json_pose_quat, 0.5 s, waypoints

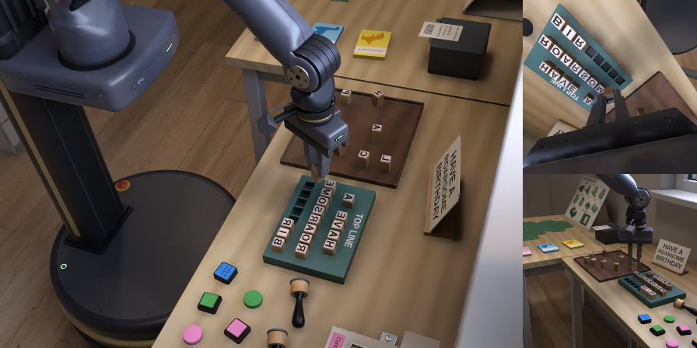R 584 -124 90, 1 1 -100, -88 48 0, 17. Base. Camera 850 -839 869, -33 62 -72, 92 37 -10
{"arm": {"position": [0.584, -0.124, 0.090], "rotation": [0.005, -0.509, 0.861, 0.001], "gripper": 0.017}, "base": [0.000, 0.000, 0.000]}

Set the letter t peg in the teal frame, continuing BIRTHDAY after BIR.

{"arm": {"position": [0.560, -0.201, 0.079], "rotation": [0.003, -0.701, 0.713, 0.001], "gripper": 0.000}}
